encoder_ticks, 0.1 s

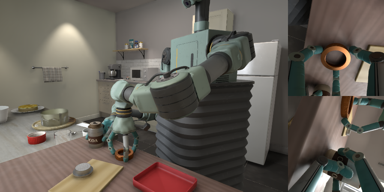R joints 2 16 -9 107 -129 66 128, 473 -73 25, 50 79 -34, 45 9 89, 57, tips 0 27 103, 9 8 148, -61 35 147. L joints 69 23 -92 109 -145 104 135, 412 57 17, 0 -1 -100, 16 99 -1, 72, tips 0 43 146, 38 -22 146, -39 -22 147. Torso joints 404. Base. Camera 578 672 341, -37 -92 -16, -93 37 0
2069,2233,1950,3270,578,2801,3501,57,0,27,103,9,8,148,-61,35,147,2830,2313,1002,3287,398,3235,3579,72,0,43,146,38,-22,146,-39,-22,147,404,0,0,2048

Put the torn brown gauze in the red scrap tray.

2070,2234,1949,3270,576,2803,3504,42,0,26,105,1,9,145,-50,29,149,2831,2313,1002,3288,399,3236,3579,75,0,45,146,39,-23,146,-40,-23,147,404,0,0,2048
